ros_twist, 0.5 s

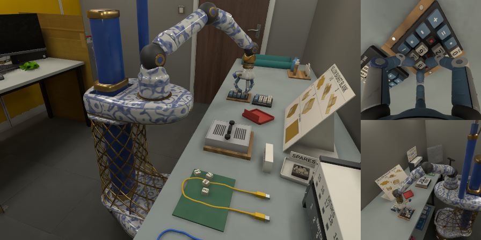R 434 426 29, -1 0 -100, -33 95 1, 25, tips 0 -22 132, 17 9 133, -19 9 133. Base. Camera 492 -889 521, -28 83 -48, 94 33 2

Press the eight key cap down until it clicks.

twist: {linear: {x: 0.000, y: 0.000, z: 0.013}, angular: {x: 0.00, y: 0.00, z: 0.00}}
gripper: {position: 0.008}
thumb: {thumb_x: 0.000, thumb_y: 0.020, thumb_z: 0.001}
index: {index_x: -0.017, index_y: -0.009, index_z: 0.000}
middle: {middle_x: 0.017, middle_y: -0.007, middle_z: 0.000}
cmd_vel: {linear: {x: 0.000, y: 0.000}, angular: {z: 0.000}}
